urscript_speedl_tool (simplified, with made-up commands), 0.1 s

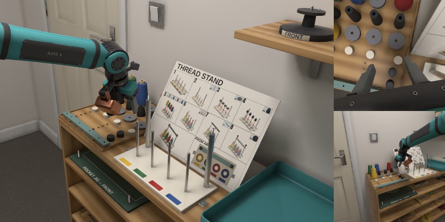R -125 538 1065, 14 94 31, 91 0 -42, 62. Camera 648, 2 46 89, 100 -4 0

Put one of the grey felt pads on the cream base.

speedl(in_tool([0.121, -0.074, 0.153, -0.01, 0.04, -0.13]), a=5)
rq_move(110)
